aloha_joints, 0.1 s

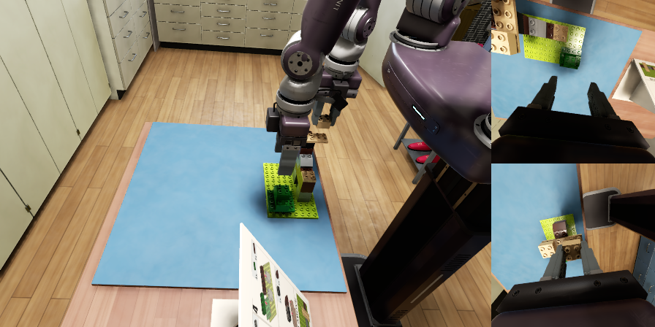R joints -32 24 20 132 -8 4 -51, 278 -57 1090, 1 0 -100, -100 -1 -1, 30. L joints -19 36 14 114 0 16 20, 385 76 1074, -1 0 -100, -2 100 0, 60. Torso joints 922. Base. Camera 495 540 1495, -5 -72 -69, -100 0 7
[-0.337, 0.635, 0.237, 1.991, -0.001, 0.285, 0.354, 0.63, -0.552, 0.413, 0.356, 2.301, -0.135, 0.065, -0.889, 0.32, 0.922, 0.000, 0.000, 0.000]

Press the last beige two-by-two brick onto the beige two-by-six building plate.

[-0.337, 0.635, 0.237, 1.991, -0.001, 0.284, 0.354, 0.63, -0.582, 0.457, 0.403, 2.273, -0.065, 0.001, -0.929, 0.00, 0.922, 0.000, 0.000, 0.000]
